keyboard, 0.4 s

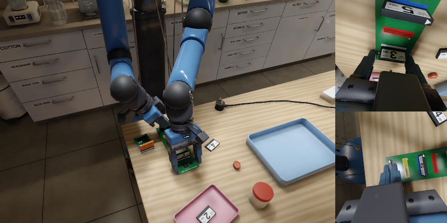R -11 549 507, 50 84 20, 39 -1 -92, 5. L 58 565 355, 14 94 -32, 92 0 39, 69. Camera 1445, 0 70 72, 100 0 0

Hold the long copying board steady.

R> f3 w1 x5 L> x11
